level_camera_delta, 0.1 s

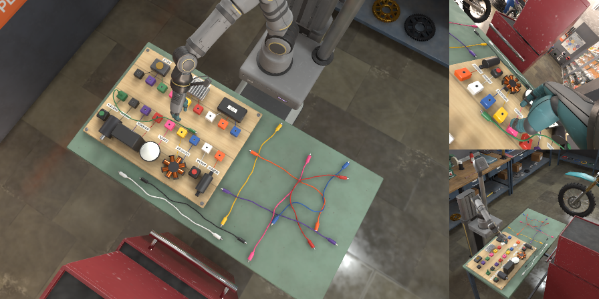R -146 1020 380, 5 100 -3, -47 0 -88, 17, tips 13 19 104, 13 60 106, 5 37 62. Base. Camera 1159, 0 97 24, 100 0 0

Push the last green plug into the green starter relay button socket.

R523519483492513487501t500499500i499501500m500500500 B500500500
